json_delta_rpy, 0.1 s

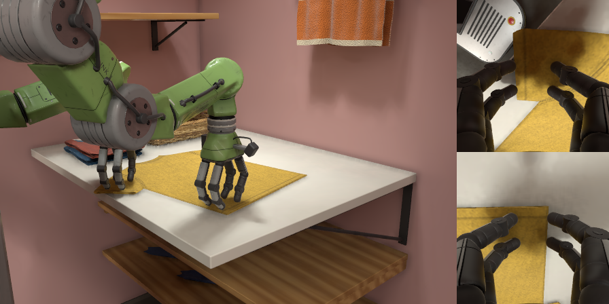R 386 -103 827, 0 0 -100, -99 -13 0, 36, tips 18 -26 147, 18 26 146, -18 26 146, -18 -26 146. L 287 161 827, 0 0 -100, 77 63 0, 42, tips 18 29 147, 18 -29 147, -18 -29 147, -18 28 147. Base. Camera -242 -797 1193, 66 70 -27, 73 -68 -1

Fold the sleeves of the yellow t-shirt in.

{"right": {"position": {"x": 0.0, "y": 0.0, "z": -1.4}}, "left": {"position": {"x": 0.0, "y": 0.0, "z": -1.6}}}
